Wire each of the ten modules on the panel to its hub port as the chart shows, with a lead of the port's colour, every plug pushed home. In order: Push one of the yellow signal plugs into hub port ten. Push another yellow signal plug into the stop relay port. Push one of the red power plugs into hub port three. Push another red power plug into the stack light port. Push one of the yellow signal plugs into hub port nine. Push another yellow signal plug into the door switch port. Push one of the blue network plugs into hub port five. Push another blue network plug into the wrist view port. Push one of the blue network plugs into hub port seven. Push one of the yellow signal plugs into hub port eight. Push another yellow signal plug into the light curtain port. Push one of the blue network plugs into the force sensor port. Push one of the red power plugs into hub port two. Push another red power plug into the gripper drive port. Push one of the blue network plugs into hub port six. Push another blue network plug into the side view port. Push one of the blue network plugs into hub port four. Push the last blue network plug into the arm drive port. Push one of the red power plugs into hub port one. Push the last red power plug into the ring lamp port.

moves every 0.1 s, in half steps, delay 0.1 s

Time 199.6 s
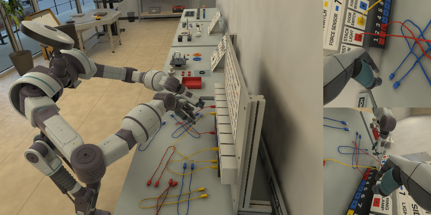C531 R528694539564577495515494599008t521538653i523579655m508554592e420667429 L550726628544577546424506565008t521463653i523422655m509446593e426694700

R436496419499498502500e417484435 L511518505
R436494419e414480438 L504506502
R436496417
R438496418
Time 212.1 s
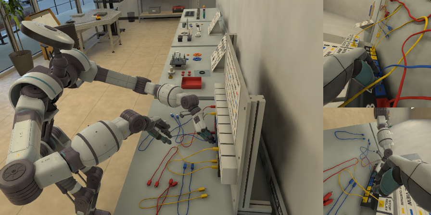C531 R497691498564577496513494599008t521538653i523579655m508554593e375657401 L558733546564575485512510599006t521460653i524424654m509444579e452698660

L473450516500496500500t501501500m500502503
L467436525500492500500t500502500i499499500m500501505e494476543
L467422534500490500500i499498500m500501509
L471414540500488500500m500499506
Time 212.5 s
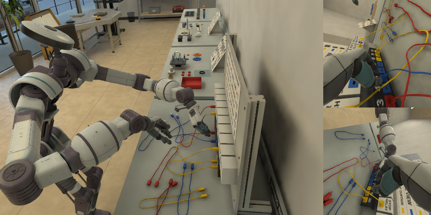C531 R497691498564577496513494599008t521538653i523579655m508554593e375657401 L552721550565575488507510599007t522461653i524423654m509445583e451694667

L481412546502484501500t500501501i500499501m500499505
L491414551501482503500m500500503
L495426559501478503500m499500503
L498446574502474501500
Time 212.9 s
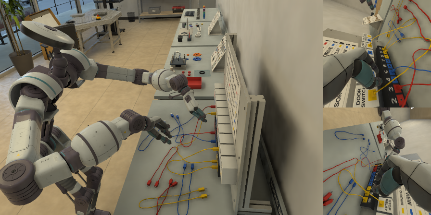C531 R497691498564577496513494599008t521538653i523579655m508554593e375657401 L548702561566575496495510599009t521463654i523421655m509445590e449688676

L497468586502470501500m500500502
L496484597502466501500
L496498601502464501500m500501502
L496506601502462501500
